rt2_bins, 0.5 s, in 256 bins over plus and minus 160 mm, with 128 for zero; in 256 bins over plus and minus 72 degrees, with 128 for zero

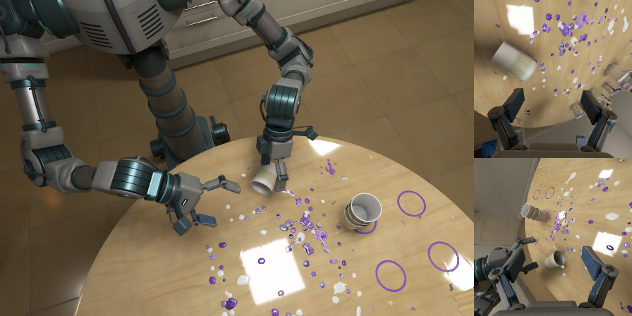R 519 123 241, 28 73 -62, 37 -68 -63, 96. L 450 256 160, 42 -21 -88, 91 6 41, 96. Camera 716 140 893, -43 5 -90, 26 96 -7

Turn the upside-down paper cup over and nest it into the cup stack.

0 124 118 136 128 128 128 0 102 118 96 140 152 104 0
